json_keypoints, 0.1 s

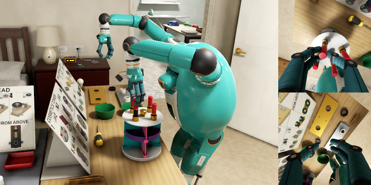R 444 -397 1099, 0 1 -100, -84 -54 -1, 30, tips 0 -24 145, 12 23 146, -12 23 147. L 387 273 1075, -9 4 -99, 30 -95 -7, 7, tips 0 12 144, 12 -16 147, -12 -8 145. Base. Camera 624 1288 1524, -22 -90 -37, -97 23 3
{"right": {"points": [443.3, -397.8, 1219.2, 464.8, -383.6, 1099.4, 422.6, -410.3, 1099.1], "thumb": [0.0, -24.0, 145.4], "index": [11.5, 22.8, 146.3], "middle": [-11.5, 23.4, 147.0]}, "left": {"points": [398.4, 267.8, 1194.7, 391.2, 260.0, 1074.4, 383.2, 285.3, 1076.2], "thumb": [0.0, 11.7, 144.3], "index": [11.5, -15.6, 146.6], "middle": [-11.5, -8.4, 145.3]}, "base": [0.0, 0.0, 0.000]}

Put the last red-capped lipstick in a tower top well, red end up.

{"right": {"points": [443.5, -397.9, 1219.1, 465.1, -383.6, 1099.3, 422.6, -410.5, 1099.0], "thumb": [0.0, -24.7, 145.3], "index": [11.5, 23.8, 146.3], "middle": [-11.5, 23.5, 147.0]}, "left": {"points": [398.3, 267.5, 1184.9, 390.2, 263.3, 1064.8, 384.2, 282.3, 1066.3], "thumb": [0.0, -12.6, 130.9], "index": [11.5, 10.9, 133.1], "middle": [-11.5, 7.9, 137.0]}, "base": [0.0, 0.1, 0.000]}
